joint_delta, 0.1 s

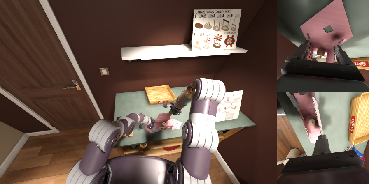R joints 13 44 -11 119 22 16 47, 489 -269 194, 25 5 -97, 96 16 25, 2. L joints -28 52 73 18 76 34 -119, 457 -157 20, 10 -66 -75, 99 14 0, 86. Torso joints 802. Base. Camera 23 1 863, 73 2 -68, 2 -100 0

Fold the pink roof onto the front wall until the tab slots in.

R517472531541787447199502 L496516493498497492502499 T499 B500500500
